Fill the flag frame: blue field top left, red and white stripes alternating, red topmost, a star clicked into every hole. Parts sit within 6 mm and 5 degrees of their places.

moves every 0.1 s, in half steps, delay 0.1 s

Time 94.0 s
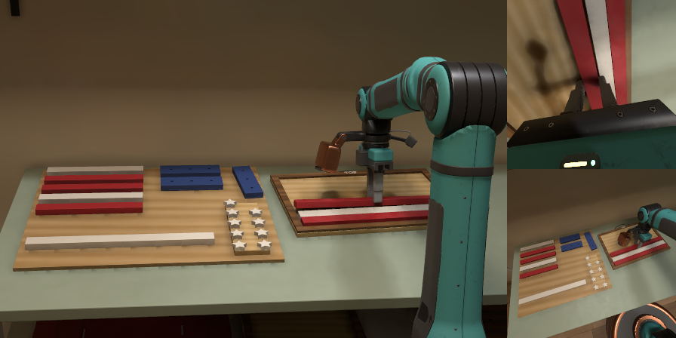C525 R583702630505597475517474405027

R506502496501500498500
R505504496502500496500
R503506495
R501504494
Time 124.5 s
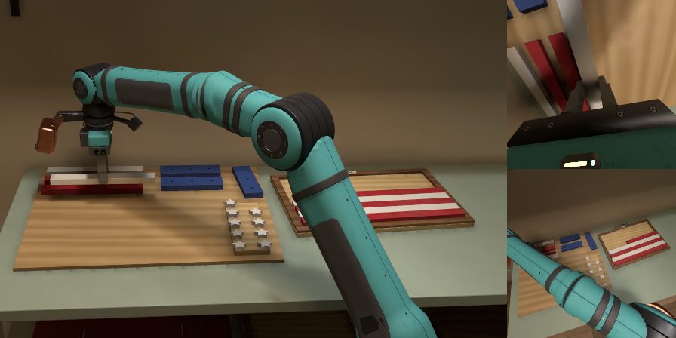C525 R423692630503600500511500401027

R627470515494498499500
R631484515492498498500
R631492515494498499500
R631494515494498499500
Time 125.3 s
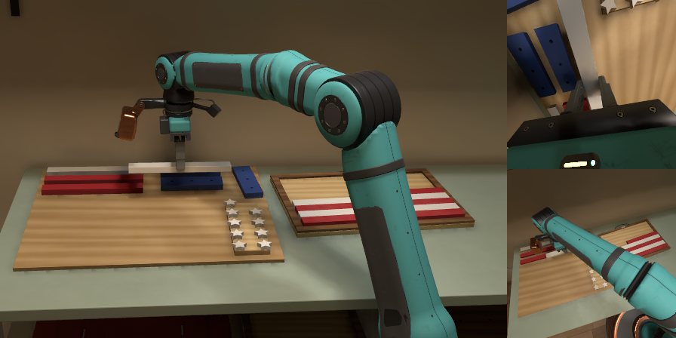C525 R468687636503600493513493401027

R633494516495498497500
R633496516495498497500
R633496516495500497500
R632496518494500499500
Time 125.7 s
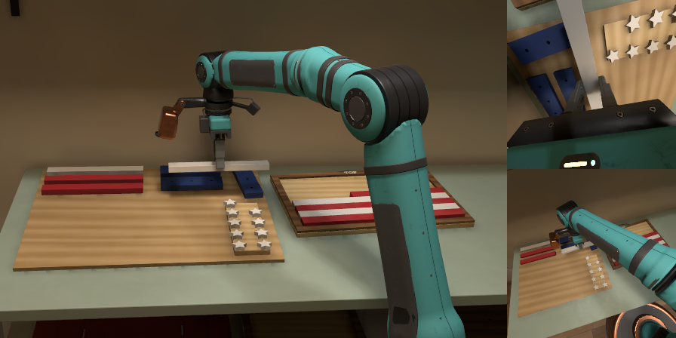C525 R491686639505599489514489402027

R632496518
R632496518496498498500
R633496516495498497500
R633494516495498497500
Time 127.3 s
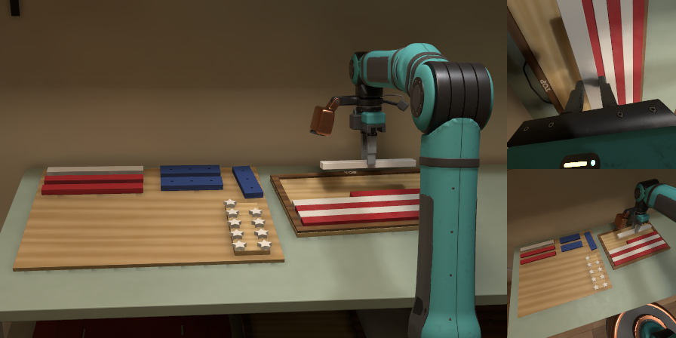C525 R584687652507597475517475405027

R588550511
R556552508
R529544504
R511526501
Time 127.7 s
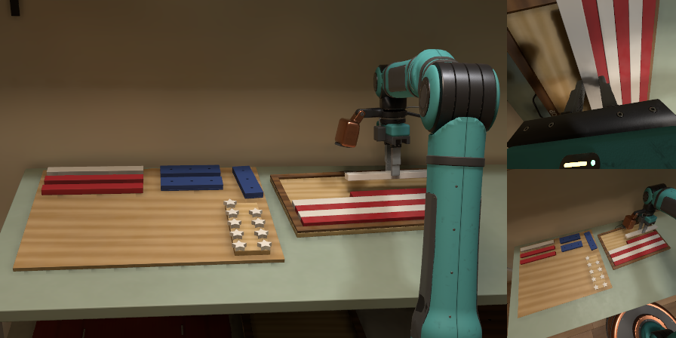C525 R599696654507597475516474405027

hold
hold
hold
R499508497
R498518499
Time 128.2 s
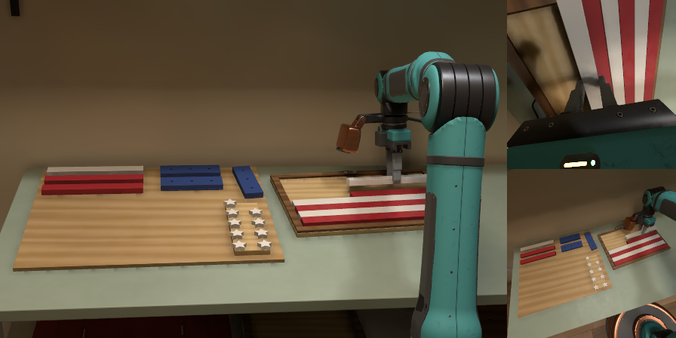C525 R599699654508597475516474405027

R499524497
R501520498
R505510496
R505504494500500500500
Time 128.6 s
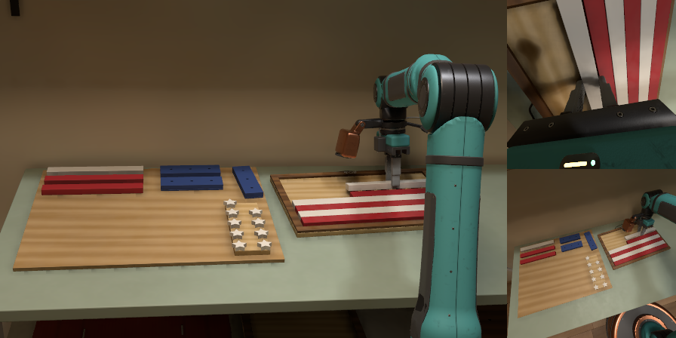C525 R599703654508596475516474405027

R505500494
R503500495500500500510
hold
hold
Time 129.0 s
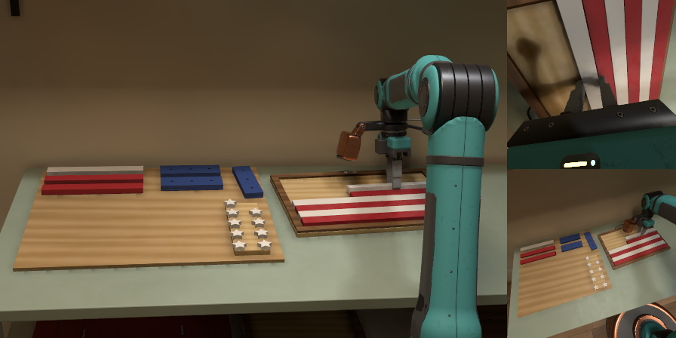C525 R600704653508596475516474405035

hold
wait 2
R492478498
R481456497
R455430495
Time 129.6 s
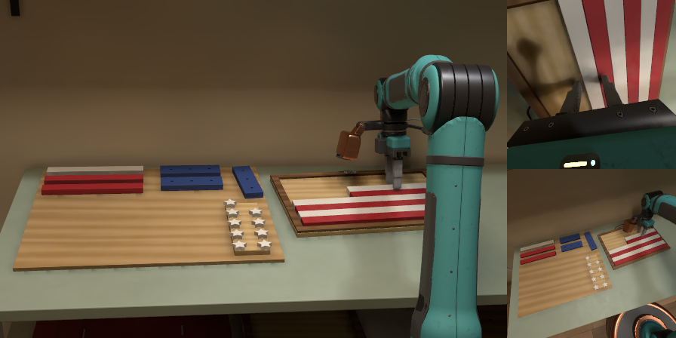C525 R599702653508596475516474405037

R429418493
R402424490502500501500
R382440489504500502500
R370464487506500501500
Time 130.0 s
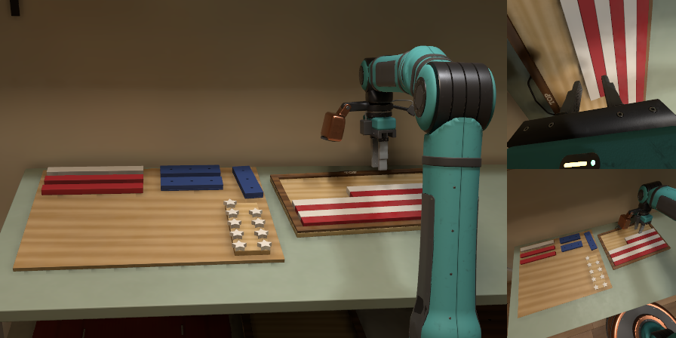C525 R586689652508597476516475405037

R364482489506502501500
R362494488506502501500
R362496488505502503500
R362498488507502504500
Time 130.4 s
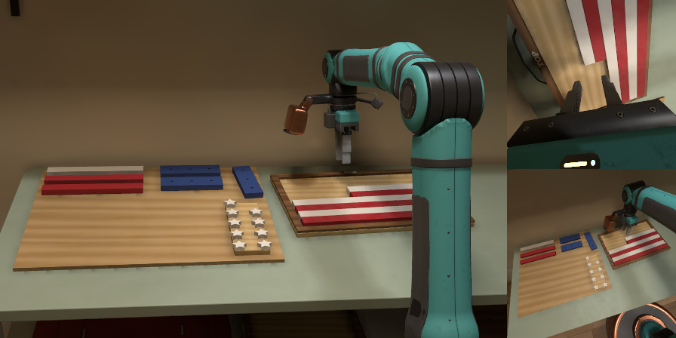C525 R562686651508597479515478404037

R362498488507502504500
R361498490507502504500
R361498490505500503500
R362500488505500503500
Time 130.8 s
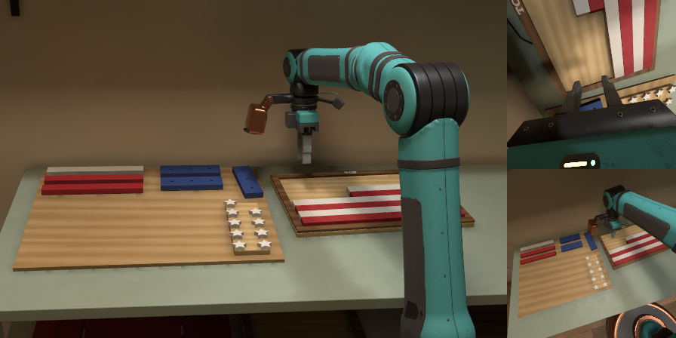C525 R538686649506598483515482403037

R362500488505500503500
R362498488507502504500
R364498489507502504500
R364498489506502501500
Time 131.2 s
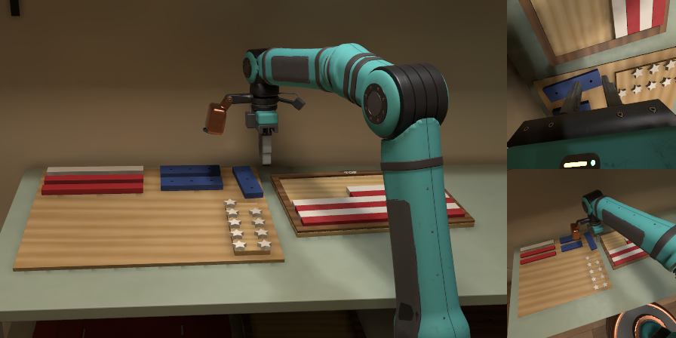C525 R513686648506599486514485402037

R362496488506502501500
R362498488505500503500
R362498488507500504500
R364498489
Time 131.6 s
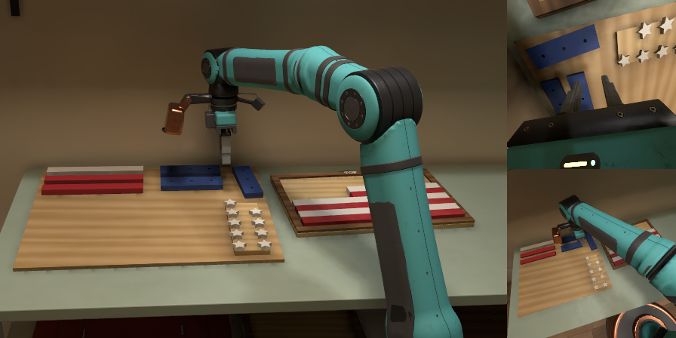C525 R489686646505599490514489402037

R362498488505502503500
R362498488505502503500
R364498489508502502500
R364498489
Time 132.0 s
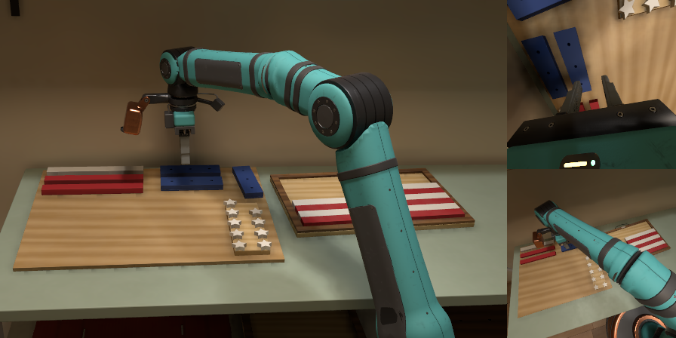C525 R464687644504600493513492401037

R364498489508500502500
R362500488507502504500
R364502489507502504500
R365510487507502504500
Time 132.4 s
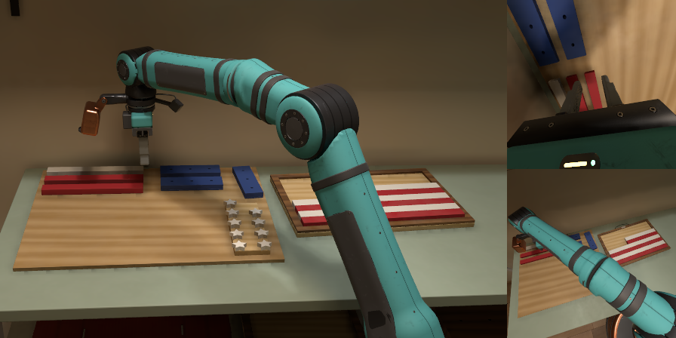C525 R443687643504600497512496401037

R369524489
R385542488504500502500
R405556492
R440558494
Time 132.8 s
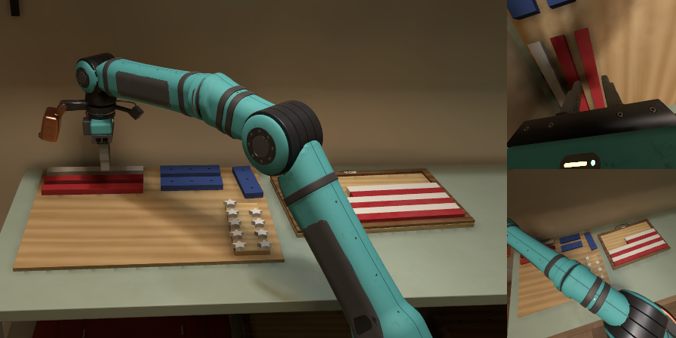C525 R417692641503600500511500401037

R469548495
R491528495
hold
R501500498
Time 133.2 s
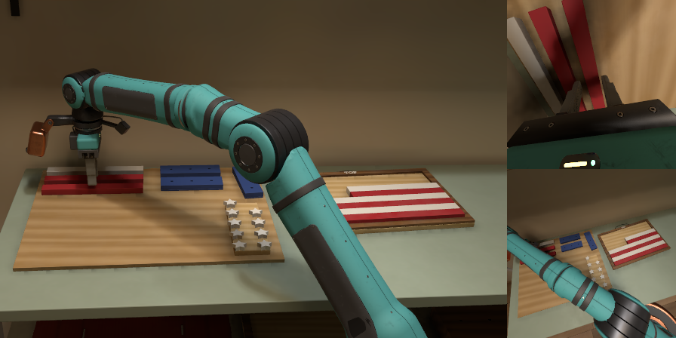C525 R411701641503600500511500401037

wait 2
R501506498
R501516498
R501524498
R502522496
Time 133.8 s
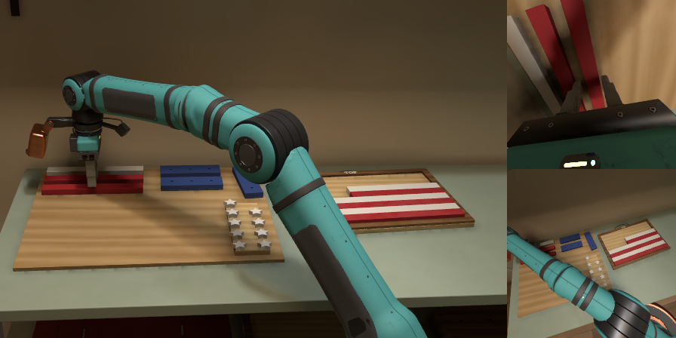C525 R411702641502600500512500401037

R502514496
hold
hold
R503498499
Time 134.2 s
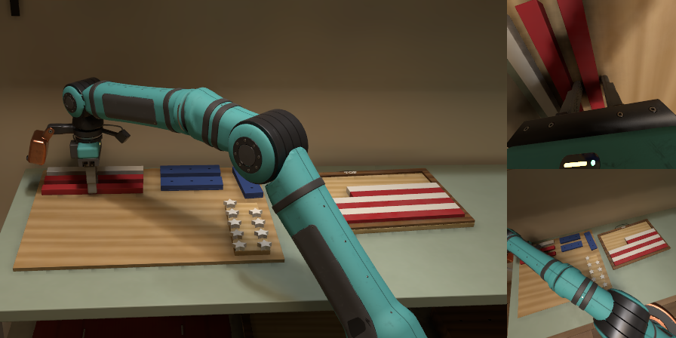C525 R411706641503600500512500401037

R503498499500500500485
hold
R501496498
hold
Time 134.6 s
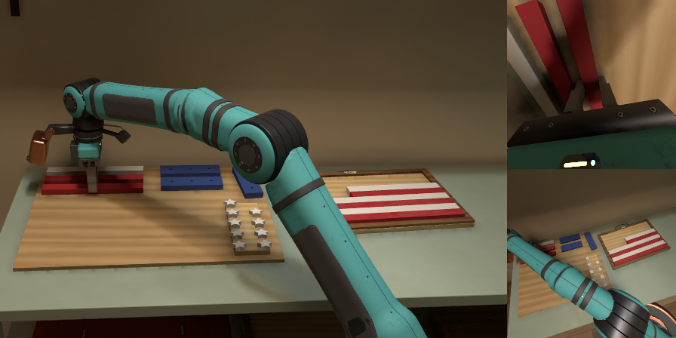C525 R412706641503600500512500401027

R501496498500500500493
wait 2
R504478497
R510458498
R529430501
R552418504
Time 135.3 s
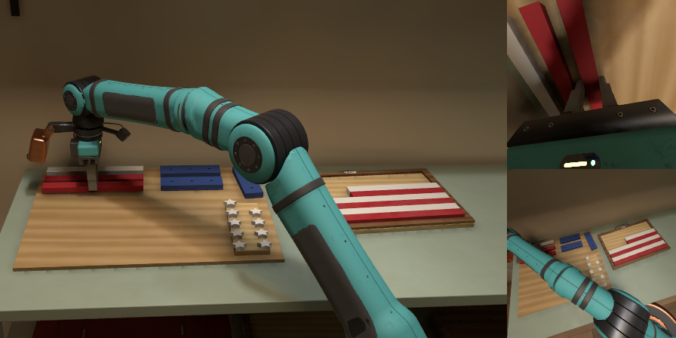C525 R412703641503600500512500401027

R581418508
R603428510
R620450512496500498500
R627468511495498497500
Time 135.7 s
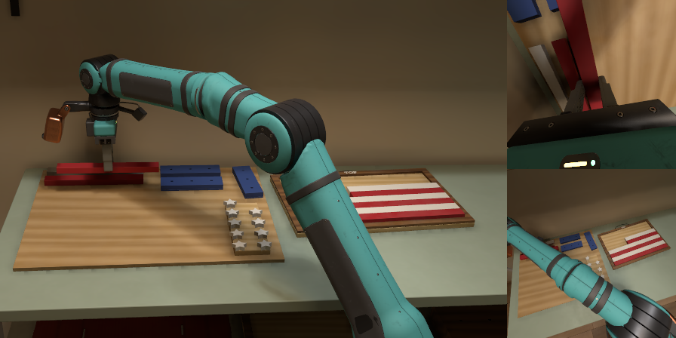C525 R424690642502600500512500401027

R632484513492498498500
R633492512492498498500
R633494512
R633496512495500497500
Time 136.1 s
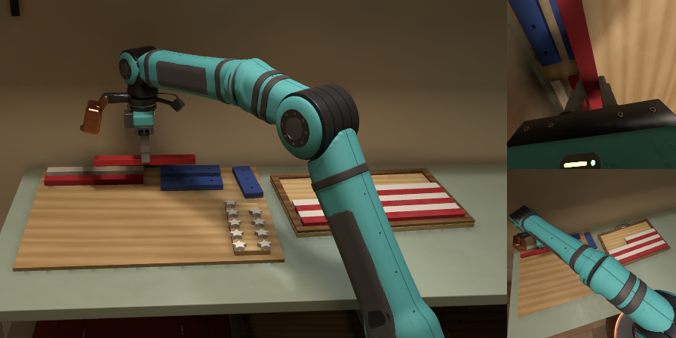C525 R446687645503600496513496401027

R633494512495500497500
R632496513494498499500
R632496513494498499500
R633496512
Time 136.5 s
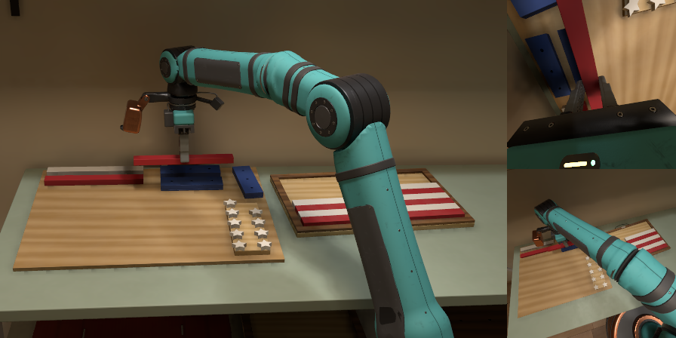C525 R470687647504600492513492401027

R633496512495500497500
R633494512495500497500
R632496513495498497500
R633496512494498499500
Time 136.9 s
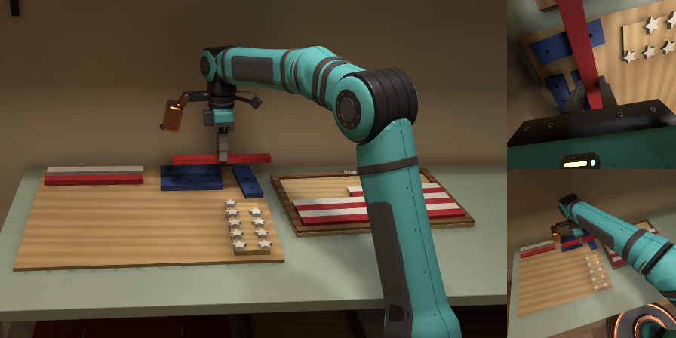C525 R493686650504599489514489402027

R633496512
R632496513494500499500
R632496513495498497500
R632496513495498497500
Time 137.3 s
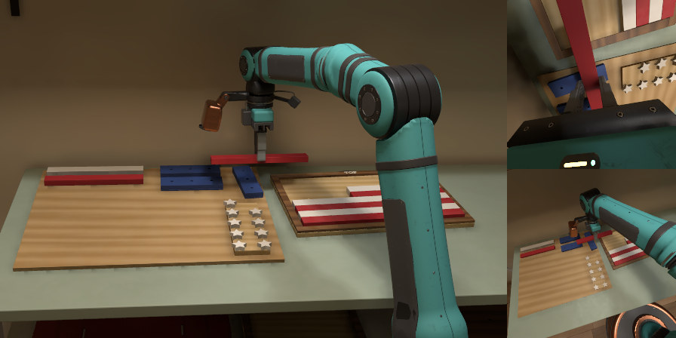C525 R516686652504599486514485402027

R635496513495498497500
R633496512
R633496512495500497500
R633496512495498497500
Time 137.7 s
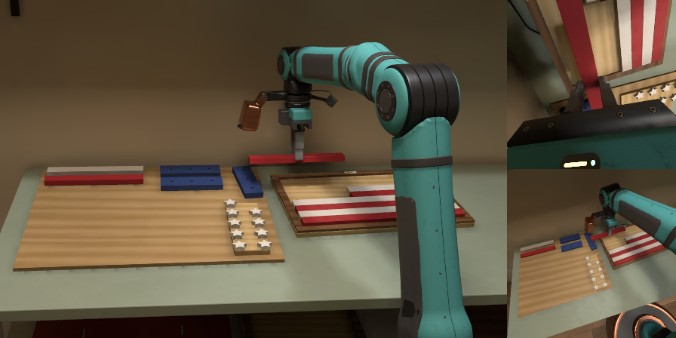C525 R540686655505598482515482403027

R633496512494498499500
R632496513494498499500
R632498513492498498500
R632502513492498498500
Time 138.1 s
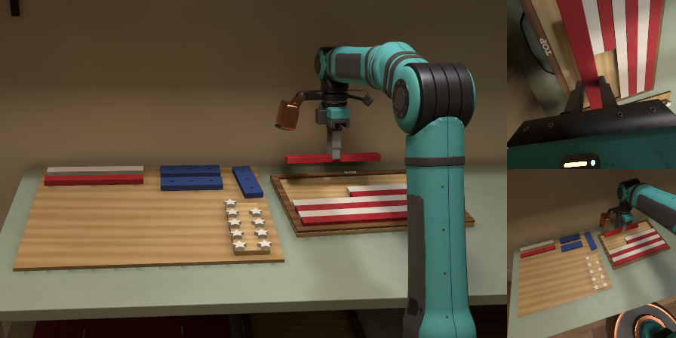C525 R563686657506598479516478404027

R632512513
R629522512496500498500
R612538510
R588550509
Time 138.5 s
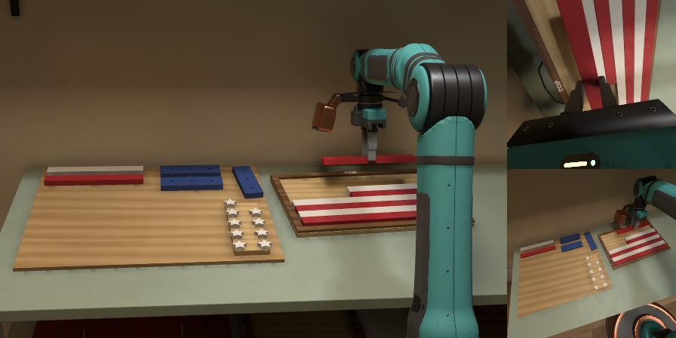C525 R586688660506597475517475405027

R555552506
R529544501
R510526498
hold
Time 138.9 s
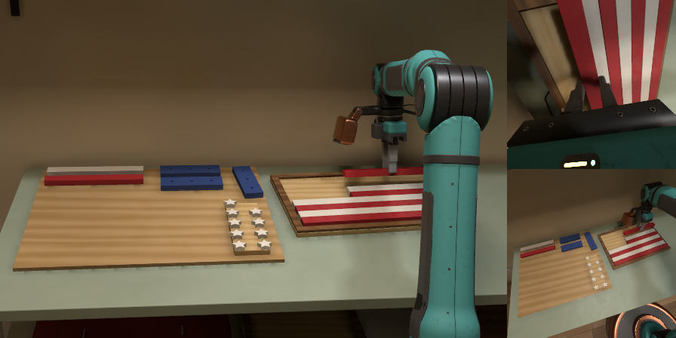C525 R598697661507596475517474405027

hold
hold
R500508500
R500518500
